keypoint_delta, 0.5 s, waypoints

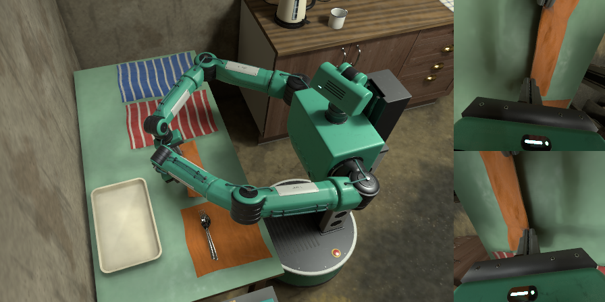R -177 1291 951, 34 94 8, -90 34 -26, 2. L -136 1289 814, 32 94 14, 90 -35 27, 2. Base. Camera 2139, 2 80 60, 100 -2 0

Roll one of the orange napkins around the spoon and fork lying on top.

R488506496504499501496501499 L487506496502499501494501499 B500500500
